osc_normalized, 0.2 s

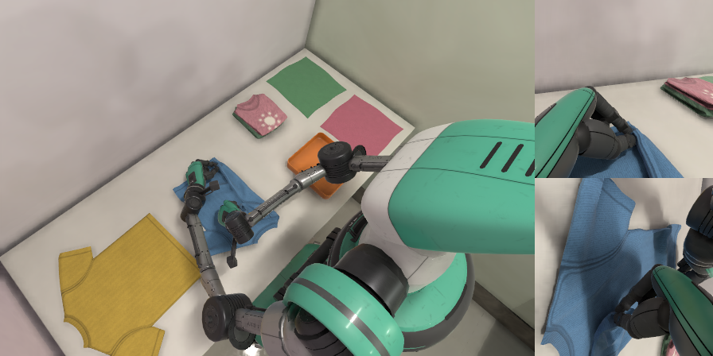R 382 79 28, -8 -64 -77, 86 34 -37, 0, tips 13 39 124, 17 51 126, 7 45 64, -10 43 57, -22 42 52. L 583 19 27, 5 -77 -64, -95 16 -26, 0, tips 15 -38 125, 16 -52 126, 6 -45 63, -10 -43 57, -22 -42 51. Base. Camera 140 344 992, 26 -39 -88, -71 -69 10

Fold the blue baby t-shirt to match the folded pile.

[0.000, 0.000, 0.000, 0.000, 0.000, 0.000, 0.87, -0.011, -0.118, 0.024, -0.022, 0.130, 0.025, 0.000, -0.011, 0.036, 0.000, -0.003, 0.024, 0.001, -0.008, 0.026, 0.000, 0.000, 0.000, 0.000, 0.000, 0.000, 0.87, -0.005, 0.120, 0.023, -0.019, -0.140, 0.025, 0.000, 0.011, 0.036, 0.000, 0.007, 0.030, 0.003, 0.008, 0.023, 0.000, 0.000, 0.000]
